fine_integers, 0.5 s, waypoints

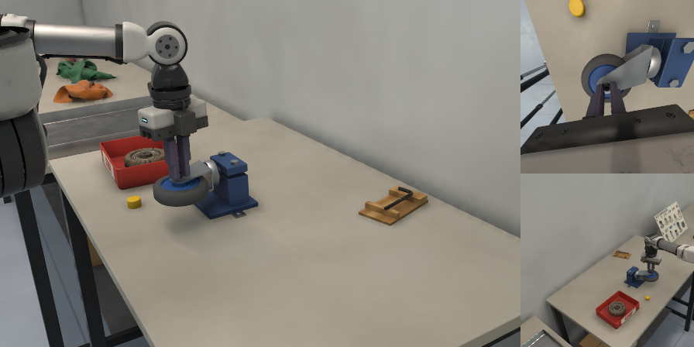R 586 228 107, 0 -1 -100, 100 5 0, 12. Base. Camera 139 -566 473, 57 72 -39, 77 -63 -4
58619,22835,10691,21600,22738,-117,1177,0,0,0

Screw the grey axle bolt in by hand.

58792,22938,10746,30795,5903,105,0,7,1,2
